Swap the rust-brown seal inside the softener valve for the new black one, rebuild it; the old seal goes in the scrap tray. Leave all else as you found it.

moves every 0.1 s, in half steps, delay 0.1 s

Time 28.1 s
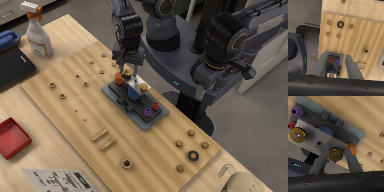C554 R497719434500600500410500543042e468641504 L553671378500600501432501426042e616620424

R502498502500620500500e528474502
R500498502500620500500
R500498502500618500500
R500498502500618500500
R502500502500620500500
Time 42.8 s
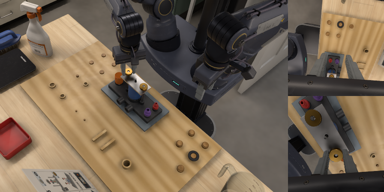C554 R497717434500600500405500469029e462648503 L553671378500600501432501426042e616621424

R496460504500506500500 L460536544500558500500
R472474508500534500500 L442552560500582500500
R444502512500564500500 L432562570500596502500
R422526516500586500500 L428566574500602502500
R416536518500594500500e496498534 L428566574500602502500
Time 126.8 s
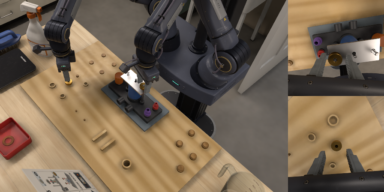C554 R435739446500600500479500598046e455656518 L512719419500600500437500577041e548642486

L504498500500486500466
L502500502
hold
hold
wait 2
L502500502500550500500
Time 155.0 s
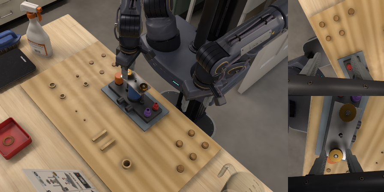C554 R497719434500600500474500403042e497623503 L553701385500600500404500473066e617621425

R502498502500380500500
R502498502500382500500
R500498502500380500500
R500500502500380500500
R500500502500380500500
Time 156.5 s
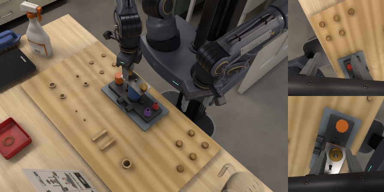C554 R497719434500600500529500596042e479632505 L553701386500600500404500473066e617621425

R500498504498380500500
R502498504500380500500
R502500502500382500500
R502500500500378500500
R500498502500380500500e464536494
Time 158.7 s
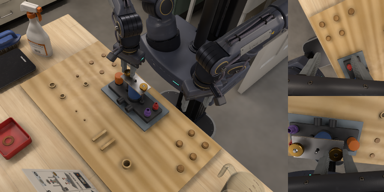C554 R497718434500600500425500566028e470639505 L553701386500600500404500473066e617621425

R500500502500620500500
R500500502500622500500
R500500502500620500500
R500500504500620500500e524484500
R500500504500620500500
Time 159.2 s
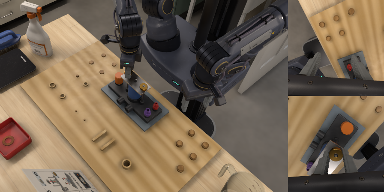C554 R498719434500600500532500595028e480631505 L553701385500600500404500473066e617621425

R500500504500622500500
R500500504500622500500
R500500504500618500500
R500500504500618500500
R500500504500622498500
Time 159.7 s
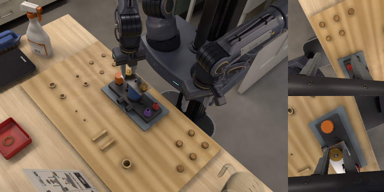C554 R497719434500600499599500516028e487627505 L553701385500600500404500473066e617621425

R500500504500620498500
R502500504500618500500
R502500504502620500500
R502500504500622498500
R502500504500618500500e516494496
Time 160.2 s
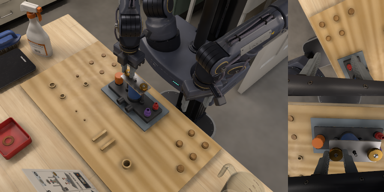C554 R497719434499600500569500427028e492624504 L553701385500600500404500473066e617621425

R502500504500618500500
R502500504500618498500
R502500504500618498500
R502500504500618500500
R502500502500622500500
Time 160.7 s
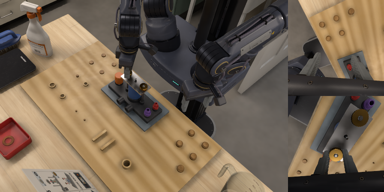C554 R497719434500600500460500408028e499622503 L553701385500600500404500473066e617621425

R502500502500620500500
R502500502500620500500
R502500502500614500515
R502500502500578500514
R502498502500542500500
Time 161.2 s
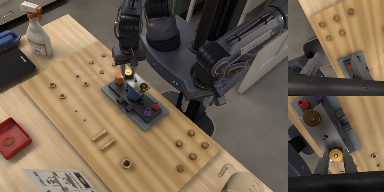C554 R497719434500600500402500479028e504621501 L553701386500600500404500473066e617621425

hold
hold
R500500502500500500500
hold
hold
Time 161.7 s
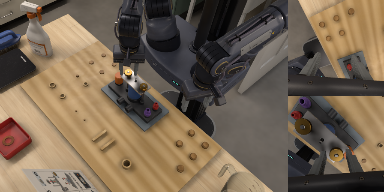C554 R497719434500600501400500498042e505620501 L553701385500600500404500473066e617621425

R500498502
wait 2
R500498502500452500500
R500498502500404500500
R500500502500382500500
R502500502500380500500
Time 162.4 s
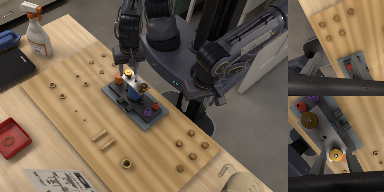C554 R497719434500600501406500467042e504621501 L553701385500600500404500473066e617621425

R502500504500380500500
R500498504500380500500e470508508
R500498502500382500500
R500498502500380500500
R502500502500380500500
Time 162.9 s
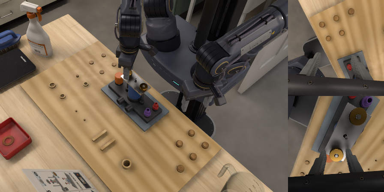C554 R497719434499600500495500400042e496623503 L553701385500600500404500473066e617621425

R502500502500378500500
R500500502500380500500
R500498502500382500500
R500498502500382500500
R502500502500380500500
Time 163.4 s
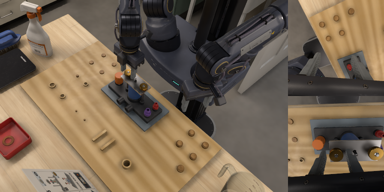C554 R497719434500600500585500448042e490625504 L553701385500600500404500473066e617621425

R502500502500380500500e468516502
R502500502500380500500
R500498502500382500500
R500498502500380500500
R500500502500380500500
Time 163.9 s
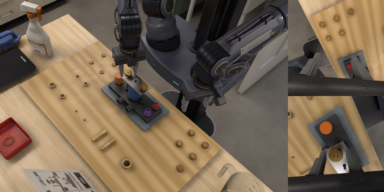C554 R497719434500600500587500550042e483629505 L553701385500600500404500473066e617621425

R502500502500378500500
R502498502500382502500
R502498502500380502500
R500500502500380500500e466526500
R500500502500378500500
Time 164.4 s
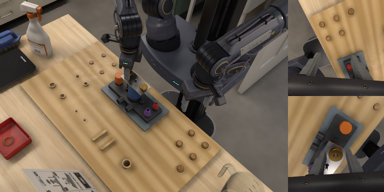C554 R497719434500600500498500600042e476634505 L553701386500600500404500473066e617621425

R500500502500378500500
R502498502500380500500
R500500502500382500500
R500500502500378500500e462538496
R502500502500380500500
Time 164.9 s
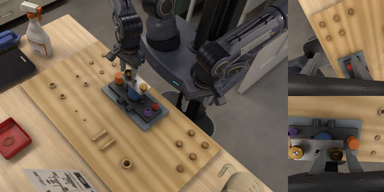C554 R497719434500600500411500545042e467642504 L553701386500600500404500473066e617621425

R502498502500388500460
R502498502500422500460
R500500502500460500460
R500500502500486500466
hold
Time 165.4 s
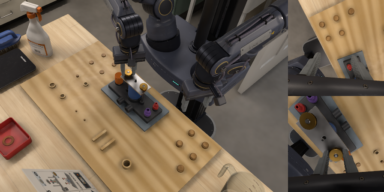C554 R497719434500600500403500477029e463647503 L553701386500600500404500473066e617621425

hold
hold
hold
R502500502500548500500
R502500502500596500500
R502500502500620500500
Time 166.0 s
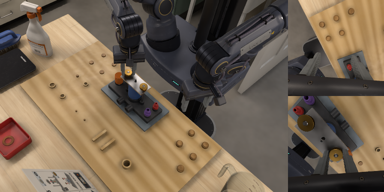C554 R497719434500600500400500508029e466644503 L553701386500600500404500473066e617621425

R500500502500620500500e528470506
R500500502500622500500
R500500502500618500500
R500500502500620500500
R500500502500622500500
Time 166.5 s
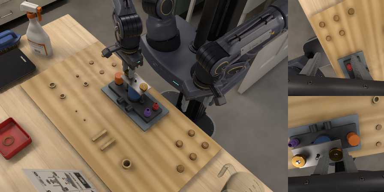C554 R497719434500600500449500586029e472638504 L553701386500600500404500473066e617621425

R500500502500622500500
R500500504500620500500
R500500504500620500500e524482500
R500500504500618500500
R500500504500620500500
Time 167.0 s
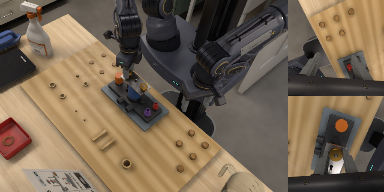C554 R497719434501600500560500580029e481630505 L553701385500600500404500473066e617621425

R500500504500622500500
R500500504500622500500
R500500504502620500500
R500500504502620500500
R500500504500618500500
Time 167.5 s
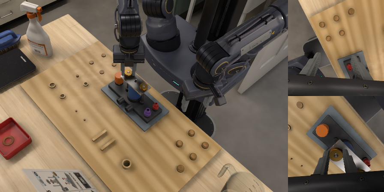C554 R497719434500600500599500484029e488626504 L553701385500600500404500473066e617621425

R502500504500620500500
R502500504500620500500
R502500504500620500500e516494496
R502500504500618498500
R502500504500622498500
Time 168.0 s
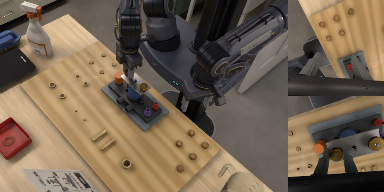C554 R497719434499600500533500406029e494624504 L553701385500600500404500473066e617621425

R502500504500620500500
R502500504500618500500
R502500504500622500500
R502500502500618500500
R502500502500618500500
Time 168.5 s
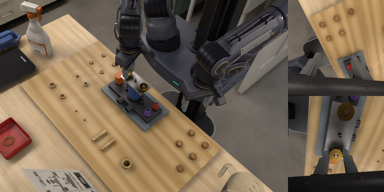C554 R497719434500600500441500419029e499622503 L553701385500600500404500473066e617621425

R502500502500622500500
R502500502500614500514
R502500502500580500513
R502500502500540500500
hold
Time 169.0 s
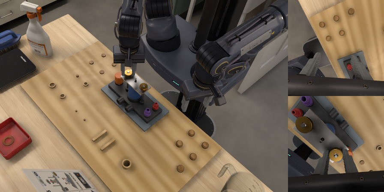C554 R497719434500600500400500497030e505620501 L553701385500600500404500473066e617621425

hold
R500498502500500500500
hold
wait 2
R500500502500452500500
R500500502500404500500
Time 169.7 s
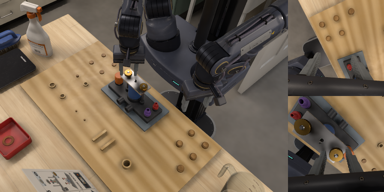C554 R497719434500600501401500487042e505620501 L553701385500600500404500473066e617621425

R500500502500382500500
R500498504498380500500
R500498504500380500500
R500498502500380500500
R502500500500382500500
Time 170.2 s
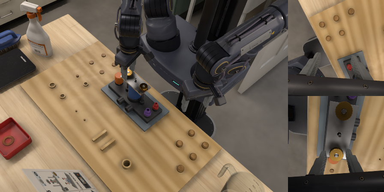C554 R497719434499600500465500406042e499622502 L553701386500600500404500473066e617621425

R502500502500382500500
R500500504500380500500
R500498502500382500500
R500498502500380500500
R500500502500382500500
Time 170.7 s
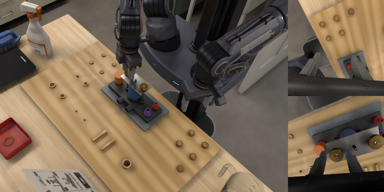C554 R497719434500600500565500424042e493624504 L553701385500600500404500473066e617621425

R502500502500380500500
R502500502500382500500
R500498502500382500500
R500498502500380500500e468516502
R500500502500378502500
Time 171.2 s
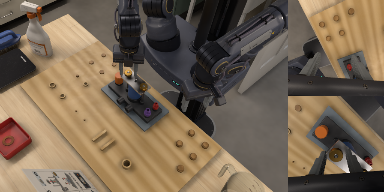C554 R497719434500600500598500521042e487627504 L553701385500600500404500473066e617621425

R500500502500380502500
R502500502500380500500
R502498502500380500500
R500498502500380500500
R502500502500380500500
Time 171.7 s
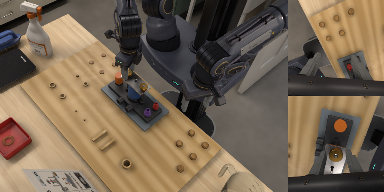C554 R497719434500600500529500596042e480631505 L553701386500600500404500473066e617621425

R502500502500380500500
R502498502500378500500e466528500
R500498504500382500500
R500500502500380500500
R500500502500380500500
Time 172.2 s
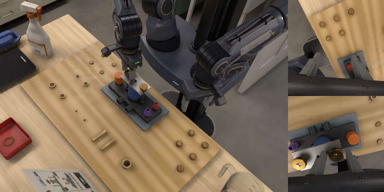C554 R497719434500600500437500578042e473636505 L553701386500600500404500473066e617621425

R502500502500380500500
R500500502498380500500
R502500502500386500460e466536494
R500498502500422500460
R500498502500462500460
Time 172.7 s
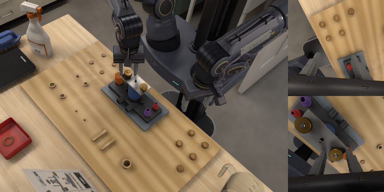C554 R497719434500600500401500486042e465644504 L553701386500600500404500473066e617621425

R500500502500486500500
R502500502500496500460
hold
hold
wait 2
R502500502500548500500
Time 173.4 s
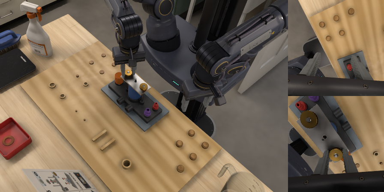C554 R497719434500600500403500476029e464646503 L553701386500600500404500473066e617621425

R502500502500596500500
R500500502500618500500
R500500502500620500500
R500500502500620500500
R500500502500620500500e528474502
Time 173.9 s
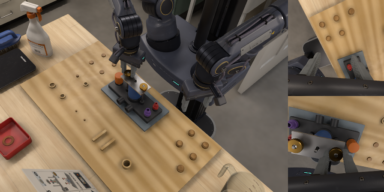C554 R498719434500600500418500557029e470639504 L553701386500600500404500473066e617621425

R498500502500622500500
R498500502500620500500
R498500502500618502500
R498500502500620502500
R498500504500620502500
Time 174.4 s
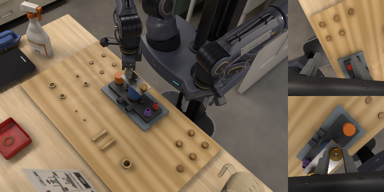C554 R498719434501600500521500598029e479632505 L553701385500600500404500473066e617621425

R498500504500620500500
R498500504500622500500
R498500504502620500500e522488498
R498500506502618500500
R500500506502618500500
